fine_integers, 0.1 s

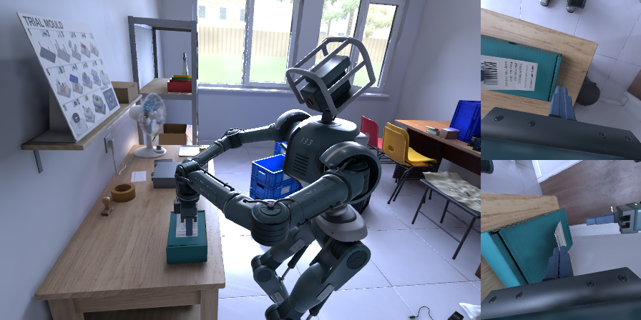R 511 -47 112, 4 89 -44, 3 44 90, 0. L 506 121 141, 1 0 -100, 3 100 0, 0. Base. Camera 512 865 703, -19 -90 -38, -98 19 6
51149,-4706,11248,805,26536,16466,10,50587,12087,14113,453,31359,9,0,0,0,0

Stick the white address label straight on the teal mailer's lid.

51120,-5210,9453,780,26020,17238,24,51280,9622,14007,454,31297,55,16,3,-1,0
